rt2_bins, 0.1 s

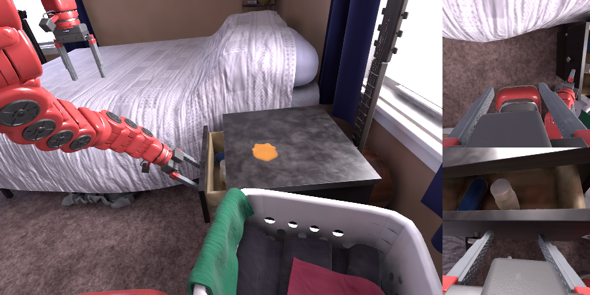R 471 -318 494, 20 -59 -78, -97 0 -24, 80. L 593 -24 834, 0 0 -100, 0 -100 0, 80. Camera -162 -440 1040, 82 4 -57, -2 -100 -10

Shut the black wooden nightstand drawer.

0 128 123 128 128 128 128 0 128 129 128 128 128 128 0
